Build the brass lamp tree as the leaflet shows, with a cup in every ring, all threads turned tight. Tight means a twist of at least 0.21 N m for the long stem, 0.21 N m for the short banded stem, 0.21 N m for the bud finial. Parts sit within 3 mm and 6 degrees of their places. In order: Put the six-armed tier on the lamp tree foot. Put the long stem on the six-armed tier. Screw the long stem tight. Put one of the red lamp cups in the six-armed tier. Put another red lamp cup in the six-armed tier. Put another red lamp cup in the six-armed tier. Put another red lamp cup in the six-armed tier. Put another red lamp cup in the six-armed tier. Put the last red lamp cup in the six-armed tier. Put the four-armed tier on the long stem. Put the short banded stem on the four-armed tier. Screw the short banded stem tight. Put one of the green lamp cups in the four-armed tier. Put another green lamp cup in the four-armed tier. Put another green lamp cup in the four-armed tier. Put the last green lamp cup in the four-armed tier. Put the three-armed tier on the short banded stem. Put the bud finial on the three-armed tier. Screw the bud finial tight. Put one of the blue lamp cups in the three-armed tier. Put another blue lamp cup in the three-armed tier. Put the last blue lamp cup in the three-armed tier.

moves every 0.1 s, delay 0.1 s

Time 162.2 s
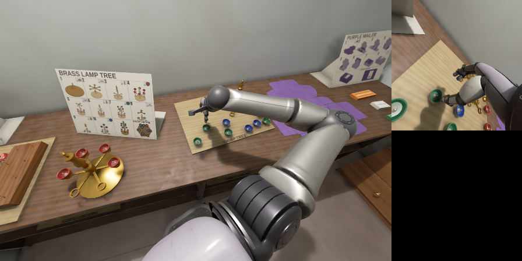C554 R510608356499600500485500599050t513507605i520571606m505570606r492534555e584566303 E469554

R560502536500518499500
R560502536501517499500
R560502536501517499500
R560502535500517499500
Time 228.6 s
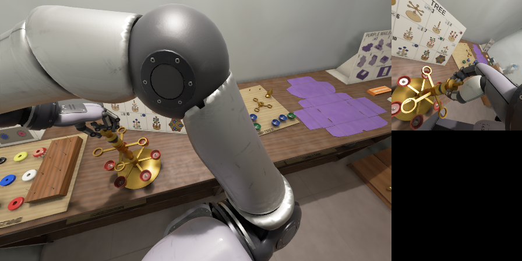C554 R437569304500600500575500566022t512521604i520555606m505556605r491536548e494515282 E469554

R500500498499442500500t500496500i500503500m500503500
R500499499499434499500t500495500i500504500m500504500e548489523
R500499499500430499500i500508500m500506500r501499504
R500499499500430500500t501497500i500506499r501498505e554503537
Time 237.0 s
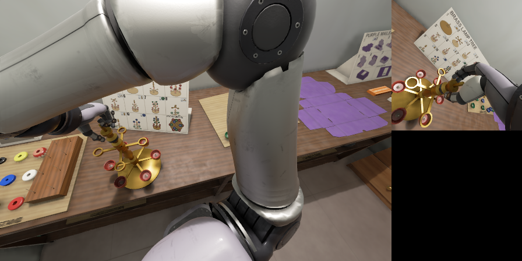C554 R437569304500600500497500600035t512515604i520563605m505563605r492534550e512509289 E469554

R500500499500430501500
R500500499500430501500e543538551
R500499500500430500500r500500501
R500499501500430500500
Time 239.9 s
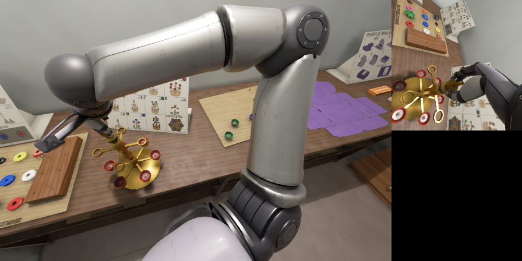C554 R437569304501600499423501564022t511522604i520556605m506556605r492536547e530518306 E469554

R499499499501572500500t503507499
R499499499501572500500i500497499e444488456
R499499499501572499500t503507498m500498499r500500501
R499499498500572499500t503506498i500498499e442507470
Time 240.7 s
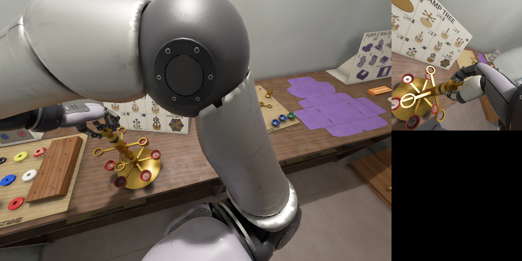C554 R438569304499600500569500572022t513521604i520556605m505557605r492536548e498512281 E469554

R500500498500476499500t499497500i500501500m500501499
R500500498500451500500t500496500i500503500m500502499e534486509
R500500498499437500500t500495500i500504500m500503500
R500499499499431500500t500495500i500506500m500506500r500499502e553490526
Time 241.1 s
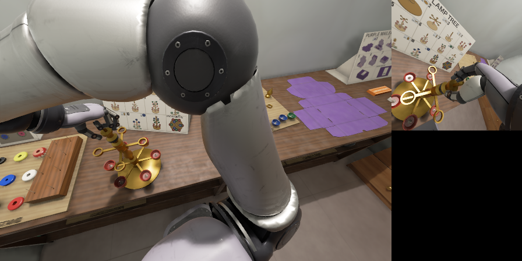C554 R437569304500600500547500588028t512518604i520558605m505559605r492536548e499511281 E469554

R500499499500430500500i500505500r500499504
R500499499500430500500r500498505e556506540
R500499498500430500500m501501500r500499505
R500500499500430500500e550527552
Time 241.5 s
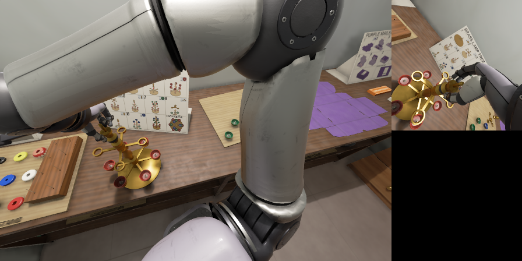C554 R437569304501600499467501594037t512514604i520564605m505564605r492534552e517509291 E469554

R500500500500430501500r500500502
R500500500500430501500e533546552
R500500500500430501500r500500501
R500499501500430501500
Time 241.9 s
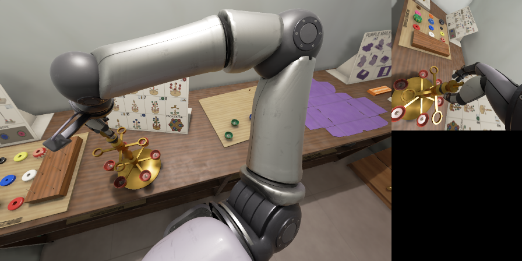C554 R437569303501600500408501539037t512514604i520564605m506564605r492534555e531520308 E469554

R499499501500430501500t501505500i500494500m500495500e493553537
R499500501500430500500
R499500500499434500500t500505500i500494500
R499500499499442501500t500504500i500496500m500495500
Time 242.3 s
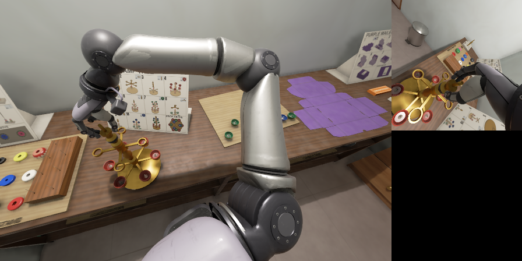C554 R437569304501600501408501460029t513518604i520559606m506560605r492534555e531537321 E469554

R499500498499465501500t500504500
R500500498500497501500t501500500m499500500e498504502
R500500498501528500500t500506499i499496499m500499499r500500499e518490497
R500499498501550500500t501513497i499493498m500496498r500500497
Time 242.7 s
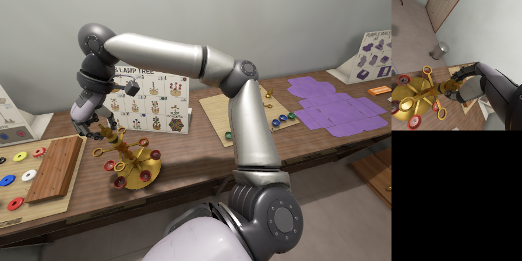C554 R437569304500600500426500433025t513519605i520557606m505557605r492534555e524544324 E469554

R500499498500563500500t501514496i499493498m500495498
R500499498500568501500t502510497i499494498m500497499e524455472
R499499498500570501500t503511497i499494498r500500498
R499499498500570501500t503512497i499493498m500496499r500500498e497449458
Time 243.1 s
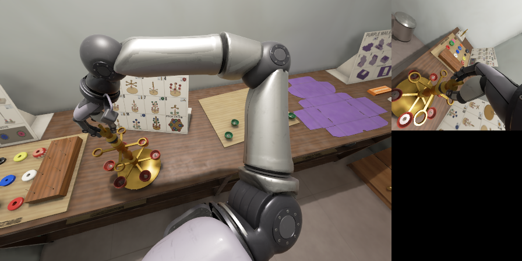C554 R437569304501600500400501498022t511522604i520556605m505556604r492534553e533533318 E469554

R499499498500570501500t504514496i499492498m500495498r500500498
R499499499501571501500r500500498e470454449
R499498499501571500500t505516496i498491498m499493498r500500498
R498498499501571500500t505515496r500500498
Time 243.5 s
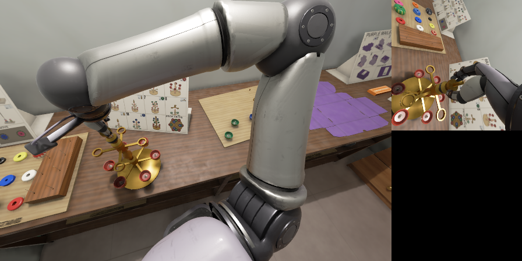C554 R437569304500600499430501572021t511522604i520555605m506556604r492534550e529516304 E469554

R498499499501571500500e446482452
R499499499501572500500
R499499499501571499500t504514497i499492498m500496499r500501499e442503466
R499499498501571499500t504512497
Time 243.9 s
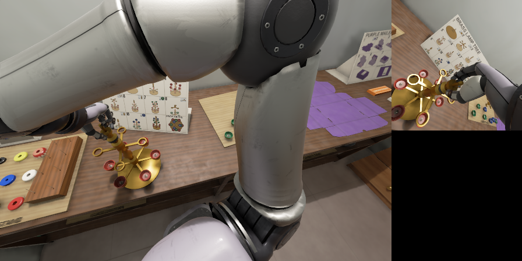C554 R437569304499600499507501600021t512522604i519555605m504555604r492534548e513508288 E469554

R498499498501566499500t504511497i500493498m501497499e449517482
R498499498500557499500t504509498i500494498m501498499r500501499
R498499498500534499500t502505499i500497499m500499499
R499499499500503499500t500499500i499500500m499499500r500499500
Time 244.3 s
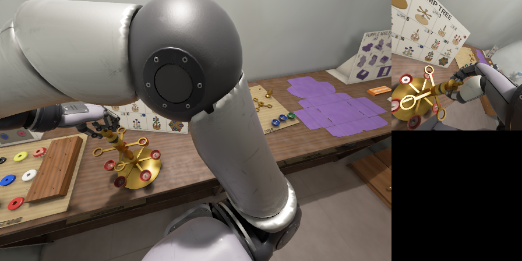C554 R438569304500600500572500569022t512521604i520555605m505556605r492535547e496513280 E469554

R499499499500472500500t500498500i499501500m499500500r500499501e518491504
R500500498499450500500t500497500i499503500m500502500
R500500498499437500500t500496500i500504500m500503500e546485517
R500500498500431500500t500494500i500507500m500506500r500500502
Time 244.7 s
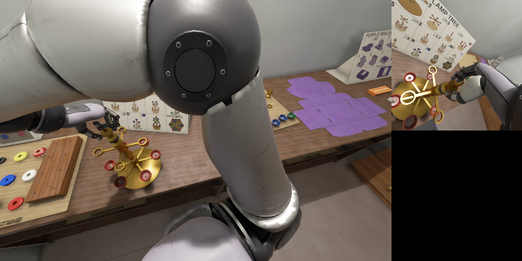C554 R437569304500600500547500588026t512519604i519558606m504558605r492534548e499511281 E469554

R500499499500430500500t501496500m500505500r500499504e555497533
R500499499500430500500m501504500r500499505
R500499499500430500500r500500505e553517548
R500499499500430500500
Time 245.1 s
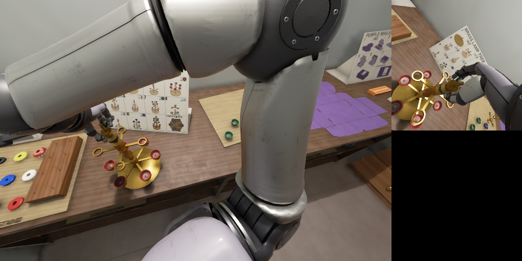C554 R437569304500600499467501594037t512515604i520564606m505564605r492533552e517509290 E469554

R500500499500430501500r500500502
R500500500500430501500e533545552
R500500500500430501500
R499499501500430501500
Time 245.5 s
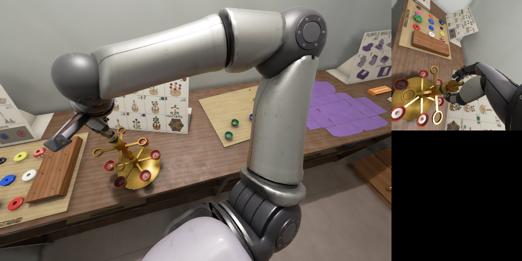C554 R437569303501600500408501539037t512514604i520564606m505564605r492534555e531519307 E469554

R499500501500430500500t500505500i500495499m500495500e492554538
R499500501500430500500i500495499
R499500500499434501500i500495500m500495500
R499499499499442501500t500503500i500496500m500495500
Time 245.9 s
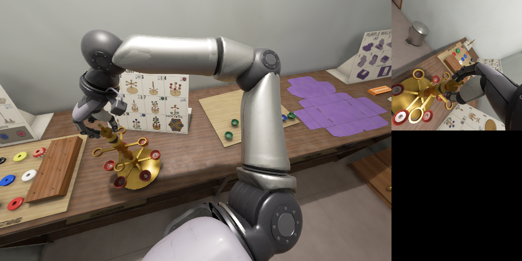C554 R437569304501600501408501460029t513518604i520560605m505560605r492534555e531537321 E469554

R499499498499458501500t500503500
R499500498500476501500t500503500i500497500
Rt500501500i500499500
Rt500508498i500497499m500497498r500500499
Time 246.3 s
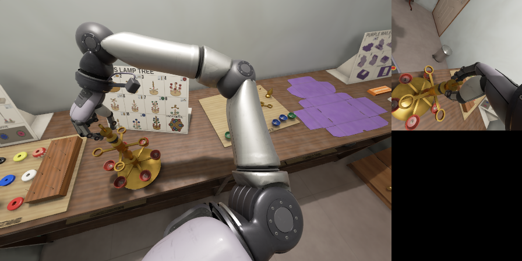C554 R437569304500600500436500424024t513520604i520557605m505556605r492534555e522544324 E469554

Rt501514496i499494498m500494497r500500497
Rt501516496m500493498
Rt501516496i499493498
Rr500500498
Rm499493498r500500498
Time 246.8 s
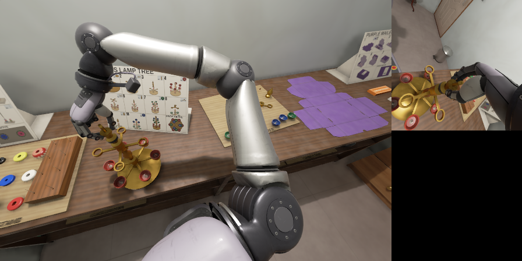C554 R437569304499600500436500423021t513522604i519556605m506555605r492534552e521544324 E469554

R499499498r500500498
hold
Rr500500498
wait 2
R499500498500507499500t500514496m500494498r500501499e504501501
R499500498500521499500
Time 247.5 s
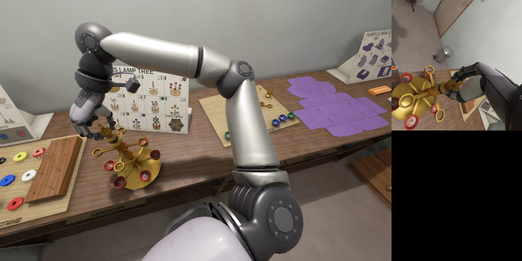C554 R437569304500600500436500423021t513521604i519556605m505555605r492534548e521544324 E469554

R499500498500538500500
R499500498501553500500i500495499r499501499e533474489
R499499498500563500500
R499499498500568500500e523455472
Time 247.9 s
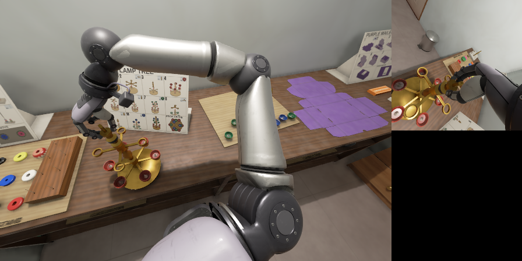C554 R437569304501600501409501459021t511521604i520555604m505555605r491535547e528540322 E469554

R499499498500570501500t503514497i499495499r500501499
R499500498500570501500e497447456
R499500498500570501500t504513497i499496499m500494498r500501500
R499500498501571501500t504512497m500495498e470454447
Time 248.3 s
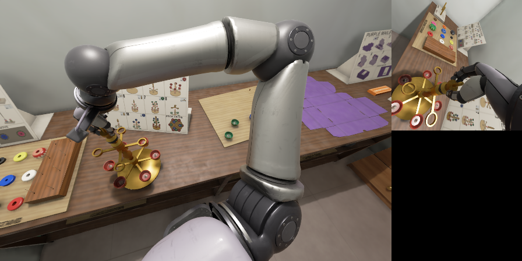C554 R437569303501600499408501538021t510521604i520555605m505555605r491536546e533524311 E469554

R499500499501571500500t504510497i499497499
R499500499501572500500t504509498e451473448
R499500498501572500500t505510498i499496499
R499500498501571500500t504514497i499494499m500493498e443493458
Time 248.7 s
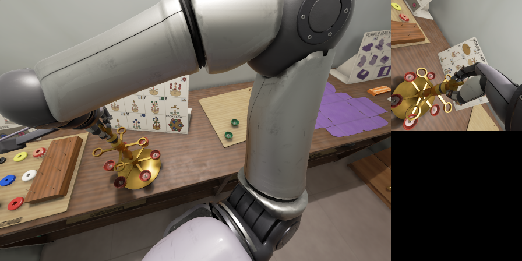C554 R437569304500600499466501594022t511522604i519556605m505556605r491536547e522510294 E469554

R498500498501571499500t504515496i499493498m500492497
R498500498501571499500t504516496i499491498m500491497e443512474
R498500498500566499500t504515496i499492498
R498500498500557499500
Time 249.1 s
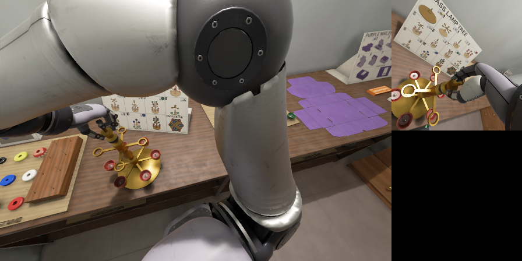C554 R437569304499600500546500589021t511522604i519555605m505556605r491536547e503509281 E469554

R498500498500534499500t502507499i500497499m500496499
R499500497500503499500t501500500i500501500m500499500
R499500497499473500500t502498500i500502500m500501500e518491504
R500500497499450500500t502497500i499503500m500502499
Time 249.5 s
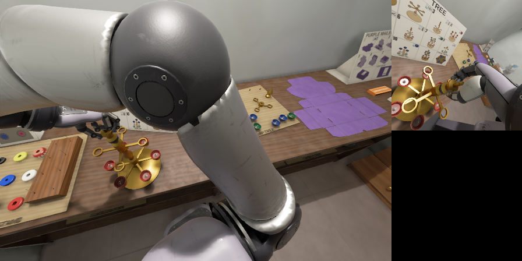C554 R437569304500600501572500570023t510521604i520556605m505557606r491536547e494513278 E469554

R500500498499437500500t501496500i499503500m500503499e546485518
R500499499500432500500t501494500i500506500m500506500r500499502
R500499499500430500500r500499504e555496534
R500499499501430500500t501497500r500499504
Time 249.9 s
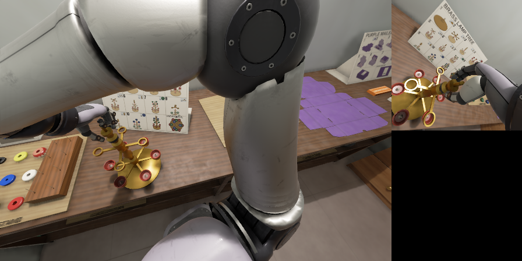C554 R437569304500600499508501600033t511516604i519562605m505562605r491536548e507508283 E469554

R500499499500430500500t501506500i500496500m500495500r501498507e553515548
R500499499500430500500t501506500m500495500
R500499499500435501500m500495500e541534551
R500500500500444501500t500504500i500496500m500496500r500500501
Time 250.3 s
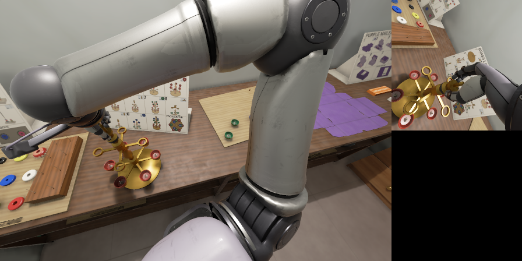C554 R437569303501600500432501574027t513520604i520560605m505560605r492534555e525512298 E469554

R499500501501460501500i500499500m500498499
R499500500501477500500t501509498i500496499m500495498r500500498
R499499499500490500500t501515495i499494498m500493497
Rt500515496r500500497
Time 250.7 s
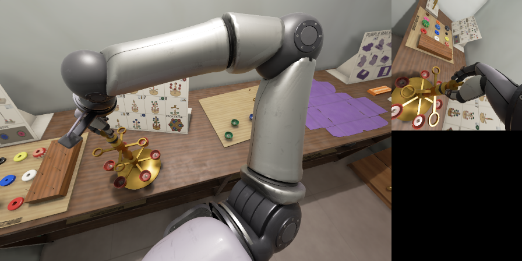C554 R437569303500600501407500537023t514522604i520556605m505557605r492534555e533521309 E469554

Rt500515496i500494499m500492498
Ri500494499r500500498
Rt500519494i499492498m500490497r500500498
R499499501t502532486i498486495m499484493r500500498
R499499501500502500500t503539479i498482493m499481490r500500498
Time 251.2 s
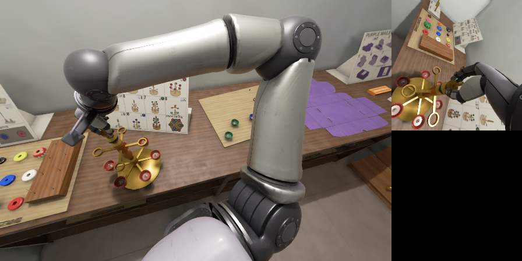C554 R437569303500600500407500536020t514522604i520555605m505556605r492534551e533522310 E469554

R499499502500508500500m500481490r500500498
R499499502500516500500t504540478i497481493m501479490r500500498
R499499501500521500500r500501498e492486485
R499499501501524500500
